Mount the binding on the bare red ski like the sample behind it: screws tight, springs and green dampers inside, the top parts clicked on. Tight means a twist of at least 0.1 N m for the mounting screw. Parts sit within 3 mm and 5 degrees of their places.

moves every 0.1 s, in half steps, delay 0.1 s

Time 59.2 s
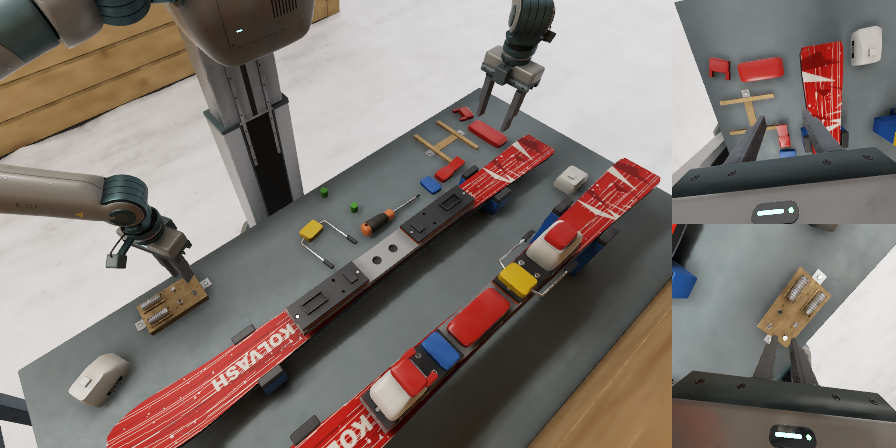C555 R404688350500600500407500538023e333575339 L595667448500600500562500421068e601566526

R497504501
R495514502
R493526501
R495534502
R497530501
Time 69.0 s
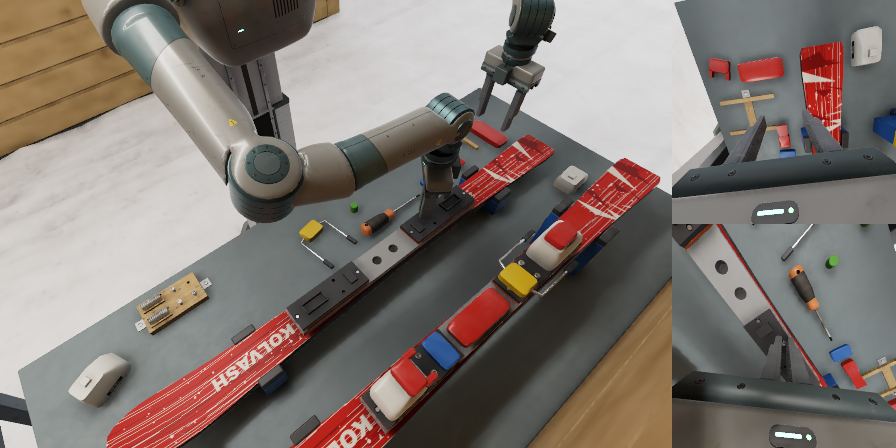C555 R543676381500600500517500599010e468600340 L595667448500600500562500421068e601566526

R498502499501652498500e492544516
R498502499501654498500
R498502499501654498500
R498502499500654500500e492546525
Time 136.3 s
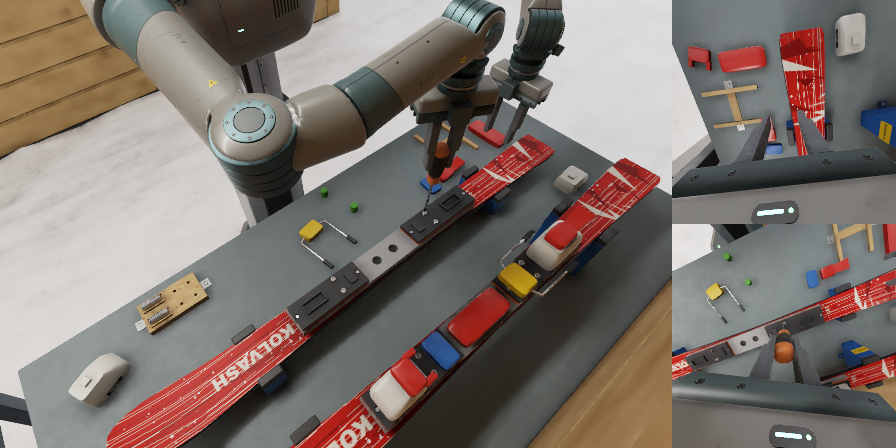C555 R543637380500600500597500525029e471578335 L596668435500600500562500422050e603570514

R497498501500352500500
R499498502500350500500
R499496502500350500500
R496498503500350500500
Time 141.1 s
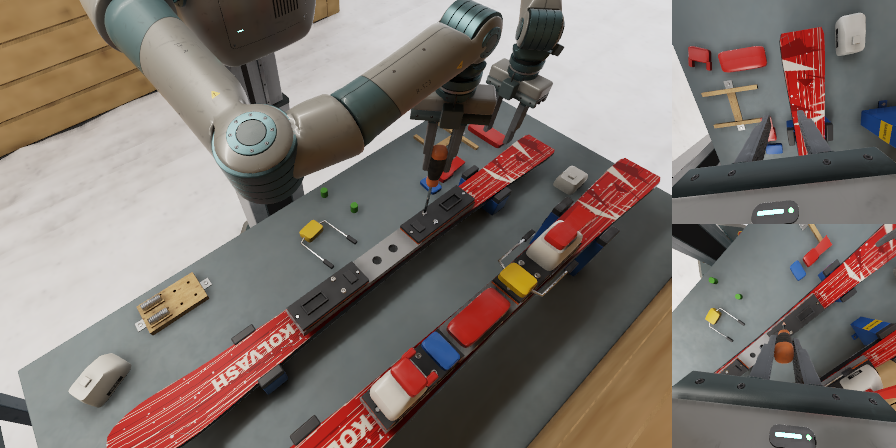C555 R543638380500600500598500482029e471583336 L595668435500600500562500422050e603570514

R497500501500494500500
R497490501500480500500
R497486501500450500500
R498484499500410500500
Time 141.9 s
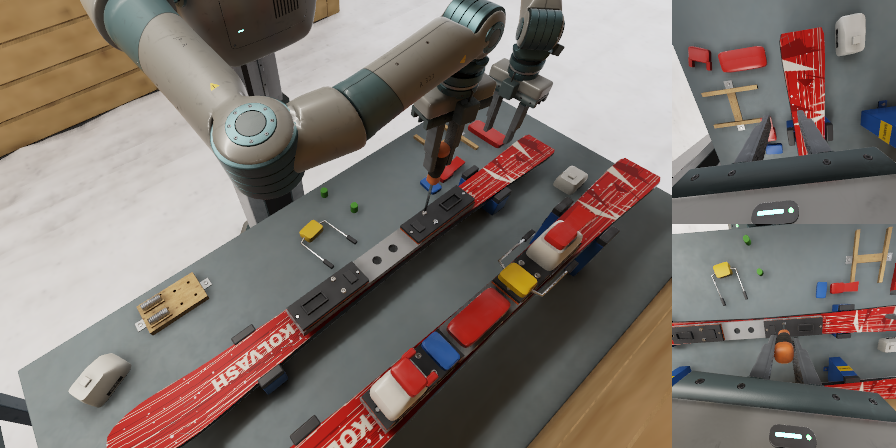C555 R543637380500600500579500562029e471579336 L596668435500600500562500422050e603570515

R497496501500350500500
R496498503500350500500
R496498503500350500500
R498498504500350500500
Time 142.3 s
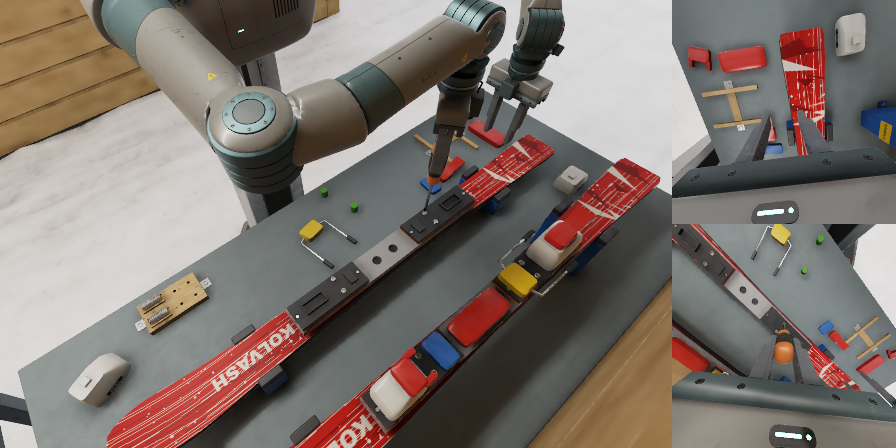C555 R543637380500600500516500599029e472576335 L596668435500600500562500422050e603570515

R496496503501350498500e503482499
R496498503501350498500
R495498502501350498500
R495498502498352499500
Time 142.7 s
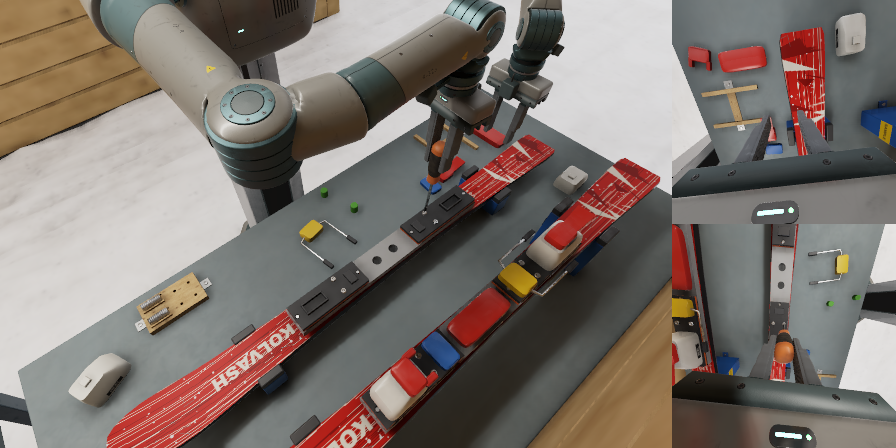C555 R543637381500600500436500576029e472573335 L596668435500600500562500422050e603570515

R496496500498352499500
R496496500498350499500
R496498500500350500500e504488502
R495498502500350500500
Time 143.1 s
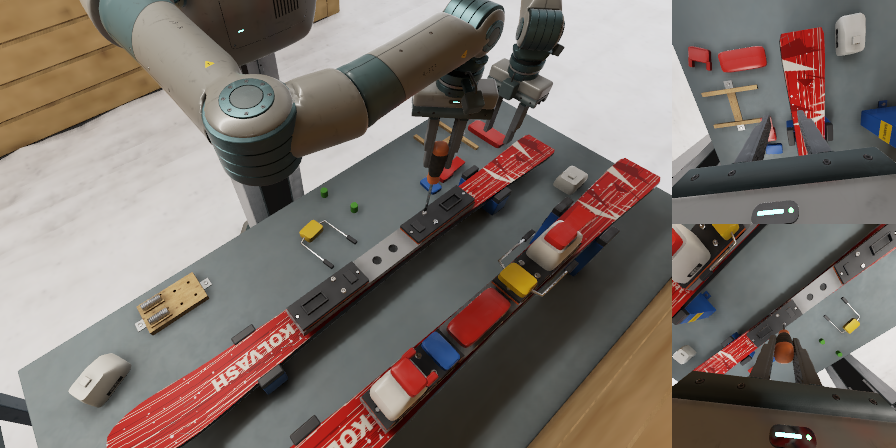C555 R543637381500600500400500502029e472572335 L596668435500600500562500422050e603570515

R496498500500350500500
R496498500501350498500
R494498499501350498500
R494498499500350500500e499486497
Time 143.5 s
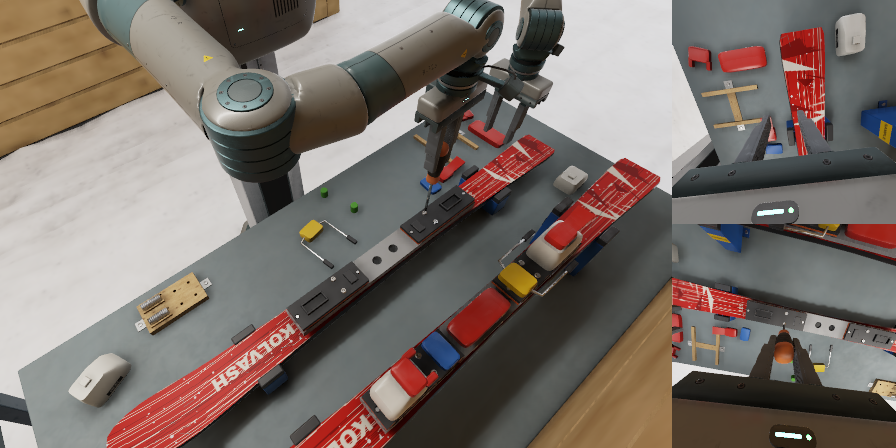C555 R543637381500600500433500426029e472570334 L596668435500600500562500422050e603570514

R496502500500382500500
R498512499500442500500
R497514501500514500500
R497512501500578500500
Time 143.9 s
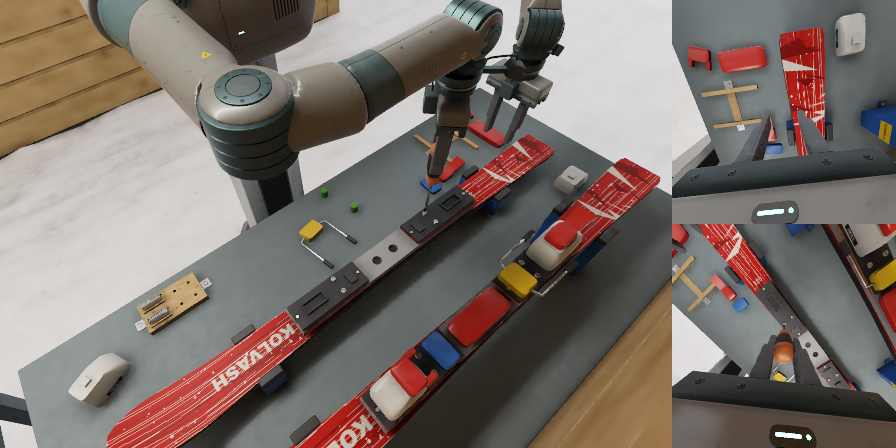C555 R543638381500600500485500401029e471569334 L596668435500600500562500422050e603571515

R496506503500620500500
R496506503500640500500
R497506501500648500500
R497506501500650500500
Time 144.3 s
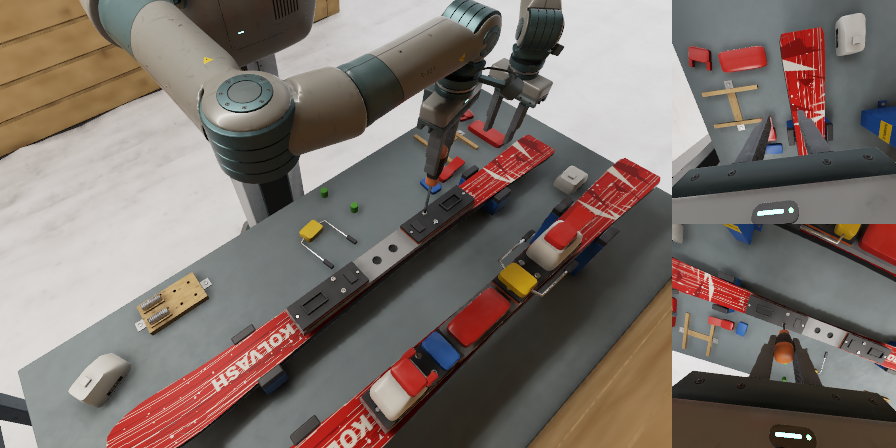C555 R543638381500600500422500438029e472571334 L595668435500600500562500422050e603571515

R497506501502652501500e501514503
R497506501501652498500
R497506501500652500500
R499506502500652500500
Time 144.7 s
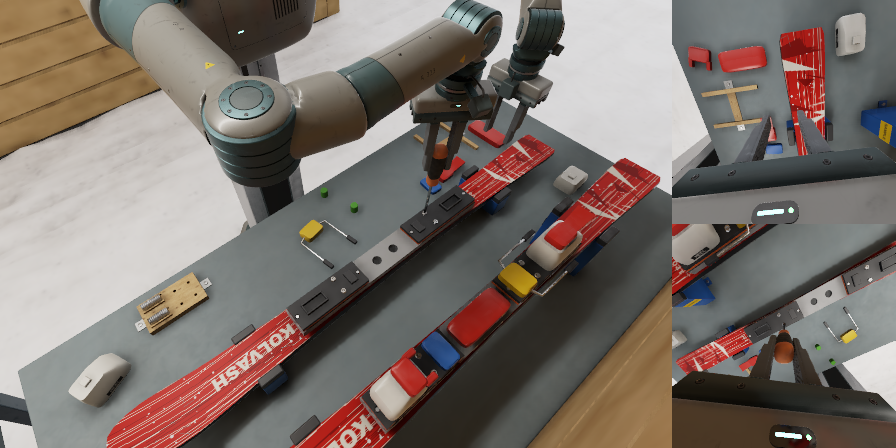C555 R543638381500600500400500508029e471572334 L595668435500600500562500422050e603571515

R500506500502652501500
R498506499502652501500
R498506499501652498500
R496506498501652498500
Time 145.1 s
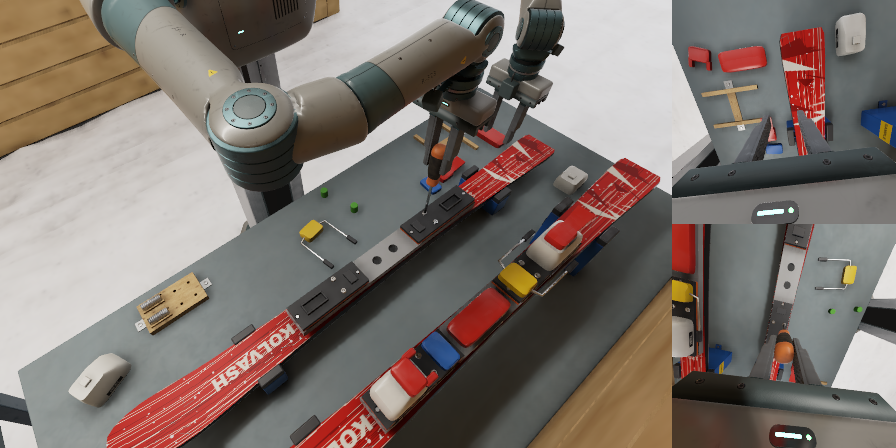C555 R543638381500600500440500580029e472575335 L596668435500600500562500422050e603571515

R496506498501652498500e500522504
R496506498501652498500
R498506499500652500500
R498506499500652500500
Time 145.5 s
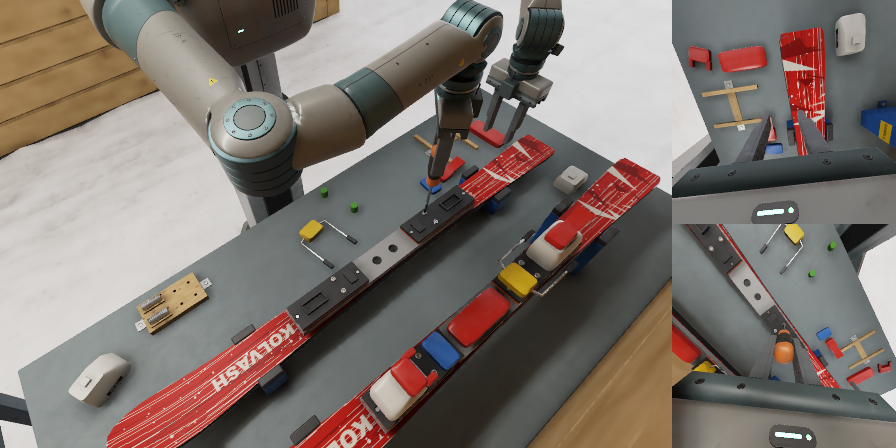C555 R543638381500600500532500595029e471579336 L595668435500600500562500422050e603570514

R496506498500652500500
R496506498501652498500e499528506
R494506499501652498500
R494506499501652498500
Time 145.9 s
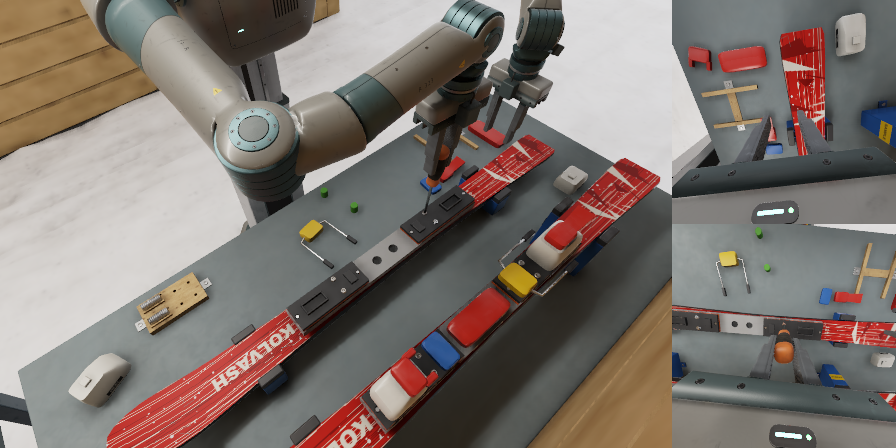C555 R543638380500600500592500538029e471583337 L596668435500600500562500422050e603570514

R496506500501628498500
R496506500500582500500
hold
hold
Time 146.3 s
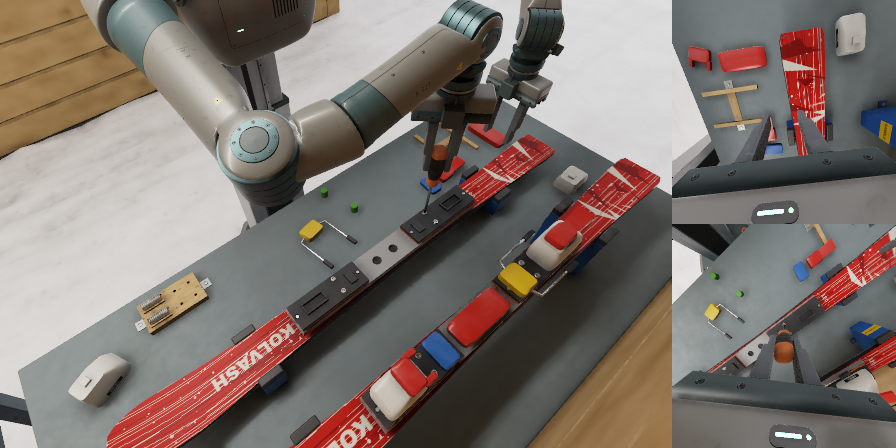C555 R543638380500600500599500484029e471586337 L595668435500600500562500422050e603570514

hold
hold
R496496498501488498500e501476494
R498488499501468498500e500450487
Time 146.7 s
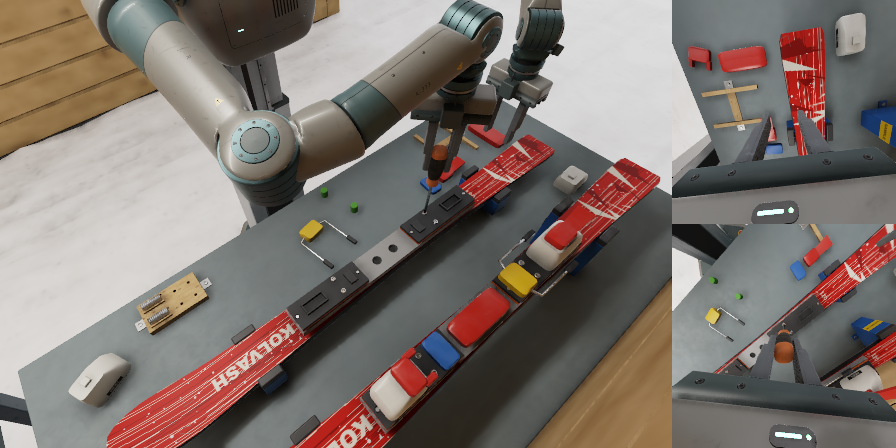C555 R543638380500600500599500484029e471586337 L595668435500600500562500422050e603570514

R498486499500430500500
R497486501500392500500
R496492503500366500500
R496496503500356500500
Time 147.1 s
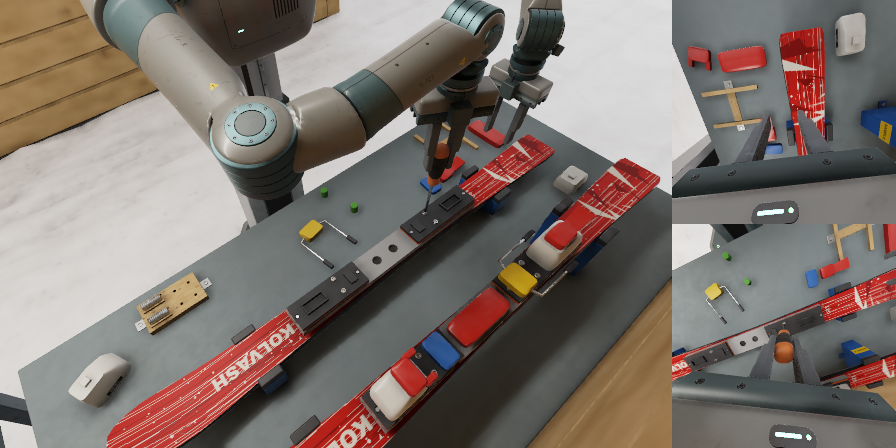C555 R543637380500600500594500534029e471579335 L596668435500600500562500422050e603570515

R499496502500352500500e504480500
R499496502500350500500
R499498502500350500500
R496498503500350500500
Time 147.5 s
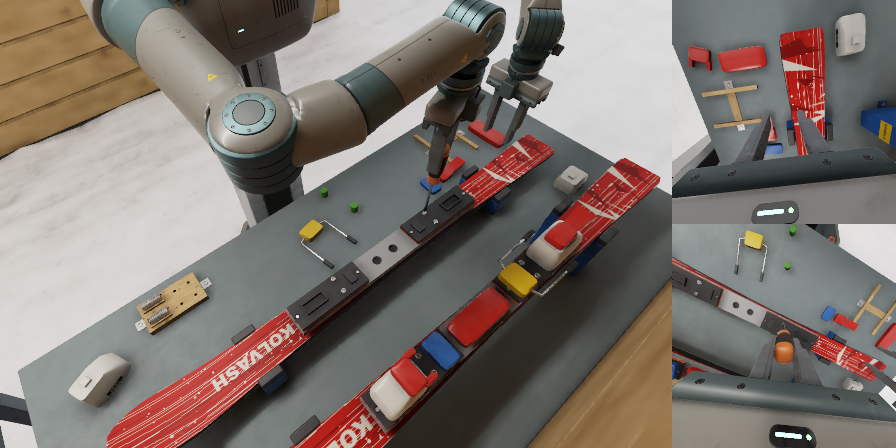C555 R543637381500600500536500593029e472576335 L596668435500600500562500422050e603570515

R496498503498350499500e501482498
R495496502498350499500
R495496502500350500500
R496498503500350500500
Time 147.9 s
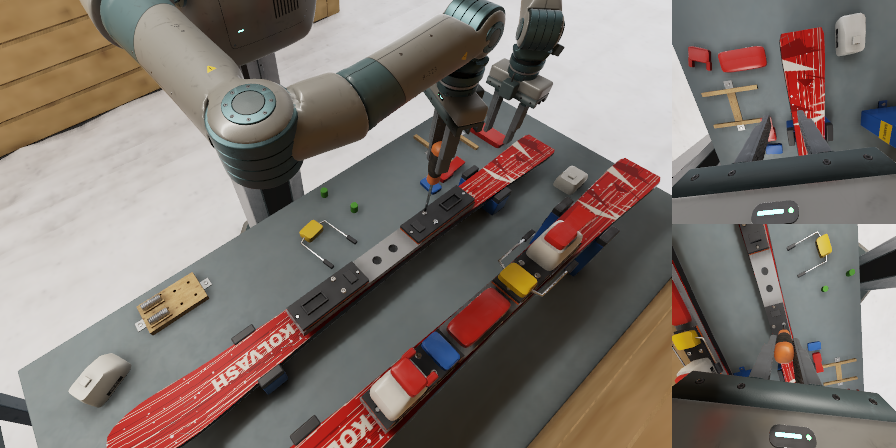C555 R543637381500600500453500588029e472573335 L596668435500600500562500422050e603570515

R496498503500350500500
R495498502501350498500e499484497
R496498500501350498500
R494496499501350498500
